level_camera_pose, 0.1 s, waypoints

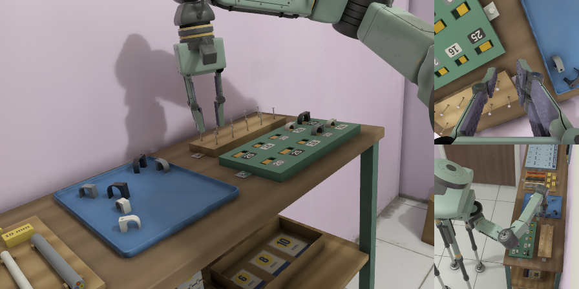R -38 176 654, 1 100 -1, -97 1 -26, 29. Base. Camera 268, -4 33 94, 99 13 0
R491544413501600499403501474029 B500500500

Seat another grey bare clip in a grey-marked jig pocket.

R470549409500600500421500438029
